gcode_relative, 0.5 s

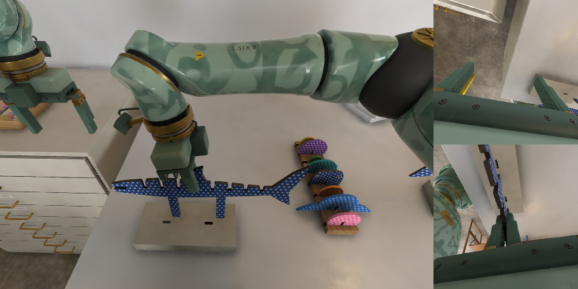R 387 44 170, -7 -17 -98, 100 -3 -7, 6. L 504 327 209, 0 0 -100, 0 -100 0, 110. Base. Head 0 43. Camera 158 1 485, 73 0 -69, 0 -100 0

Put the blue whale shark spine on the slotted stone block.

T1 G91 G1 X0.4 Y20.8 Z-5.6 A-0.1 B0.2 C0.2 S0.1
T2 G91 G1 X0.2 Y0.3 Z-0.1
